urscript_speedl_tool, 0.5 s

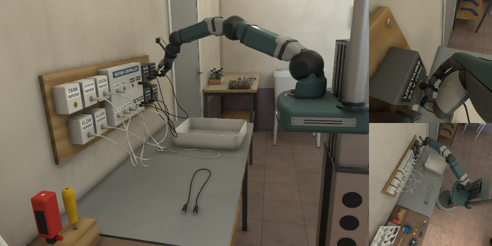R -163 202 1603, -69 71 -16, 27 44 86, 2, tips 17 34 107, 18 57 108, 7 45 64. Base. Camera 566, -2 28 96, 100 5 0

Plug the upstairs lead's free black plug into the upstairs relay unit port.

speedl(in_tool([0.015, -0.002, 0.012, 0.01, 0.00, 0.00]), a=5)
rq_move(255)
set_thumb([-0.002, 0.001, -0.003])
set_index([0.000, 0.001, 0.002])
set_middle([0.000, 0.000, 0.000])
set_base([0.000, 0.000, -0.002])
